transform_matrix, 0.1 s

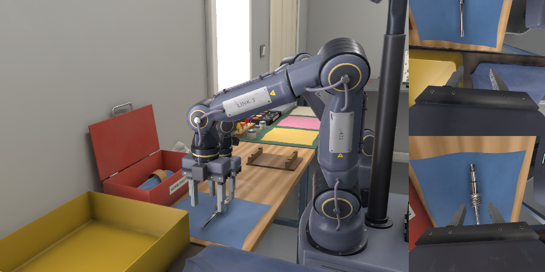R 394 160 67, 0 0 -100, -100 -1 0, 52. L 339 359 137, 0 0 -100, -100 0 0, 62. Camera -61 1112 560, 45 -85 -28, -89 -46 -4
right matrix: 0.015 -1.000 -0.001 0.394 -1.000 -0.015 0.005 0.160 -0.005 0.001 -1.000 0.067; gripper: 0.052
left matrix: 0.004 -1.000 0.002 0.339 -1.000 -0.004 0.000 0.359 0.000 -0.002 -1.000 0.137; gripper: 0.062

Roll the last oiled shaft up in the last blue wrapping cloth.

right matrix: 0.015 -1.000 0.000 0.394 -1.000 -0.015 0.004 0.160 -0.004 0.000 -1.000 0.069
left matrix: 0.004 -1.000 0.002 0.339 -1.000 -0.004 0.001 0.359 -0.001 -0.002 -1.000 0.137
